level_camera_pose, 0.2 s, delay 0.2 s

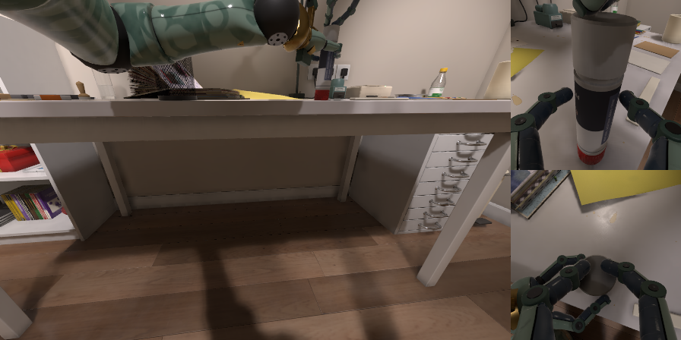R 155 -142 437, -34 69 64, 89 2 46, 7, tips 0 -9 96, 0 9 96. L 152 -82 433, 71 15 69, 70 0 -72, 34, tips 0 23 97, 0 -22 97. Head 39 23. Camera 755, 0 39 92, 100 0 0
R539464359466569564589502546007t500500500i500500500 L538480358571515569570500428034t500500500i500500500 E500500

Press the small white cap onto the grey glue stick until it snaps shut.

R539464359466571562589502546007i500501501 L538480359571516569570500428034i500499500
